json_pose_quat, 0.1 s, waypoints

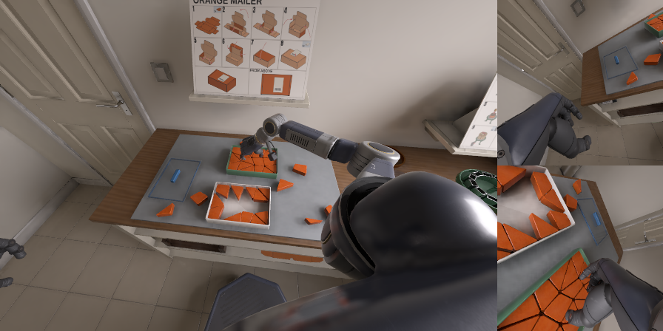R 564 -293 100, 23 -30 -93, 40 90 -19, 42, tips 15 8 124, 15 86 125, 6 44 74, -10 40 66, -21 40 59. L 382 380 264, 0 1 -100, -99 17 0, 21, tips 15 -22 124, 15 -72 125, 6 -43 74, -10 -40 66, -21 -39 59. Base. Head -27 50. Camera 101 -35 669, 57 -30 -77, -46 -89 0
{"right": {"position": [0.564, -0.293, 0.100], "rotation": [0.145, 0.186, 0.963, -0.127], "gripper": 0.042, "thumb": [0.015, 0.008, 0.124], "index": [0.015, 0.086, 0.125], "middle": [0.006, 0.044, 0.074], "ring": [-0.010, 0.040, 0.066], "little": [-0.021, 0.040, 0.059]}, "left": {"position": [0.382, 0.380, 0.264], "rotation": [0.002, -0.644, 0.765, 0.002], "gripper": 0.021, "thumb": [0.015, -0.022, 0.124], "index": [0.015, -0.072, 0.125], "middle": [0.006, -0.043, 0.074], "ring": [-0.010, -0.040, 0.066], "little": [-0.021, -0.039, 0.059]}, "base": [0.000, 0.000, 0.000], "head": [-0.476, 0.872]}

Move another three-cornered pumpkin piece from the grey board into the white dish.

{"right": {"position": [0.638, -0.316, 0.100], "rotation": [0.233, 0.282, 0.923, -0.119], "thumb": [0.015, 0.007, 0.124], "ring": [-0.010, 0.040, 0.065], "little": [-0.022, 0.040, 0.059]}, "left": {"gripper": 0.022, "ring": [-0.010, -0.040, 0.065]}, "head": [-0.466, 0.872]}
